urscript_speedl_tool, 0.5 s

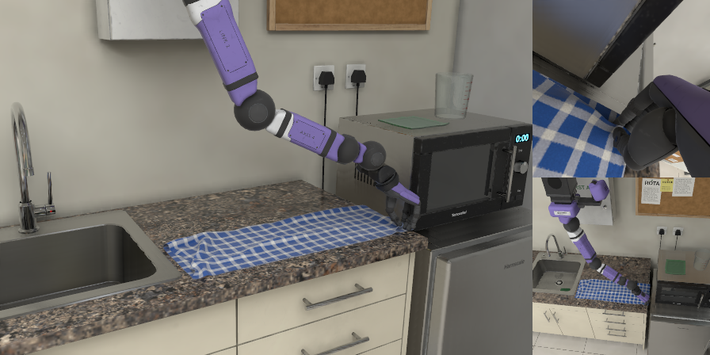R 372 537 1388, -2 100 0, 95 2 30, 0, tips 15 47 116, 19 60 122, 5 58 120, -12 60 120, -28 62 108. Base. Camera 1451, 0 28 96, 100 -1 0

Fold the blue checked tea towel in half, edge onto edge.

speedl(in_tool([0.001, -0.012, -0.003, 0.00, 0.00, 0.00]), a=5)
rq_move(255)
set_thumb([0.002, 0.007, -0.003])
set_index([0.001, -0.006, -0.003])
set_middle([0.000, -0.007, 0.000])
set_ring([0.000, -0.004, 0.000])
set_little([0.001, -0.006, -0.001])
set_base([0.000, 0.000, 0.000])
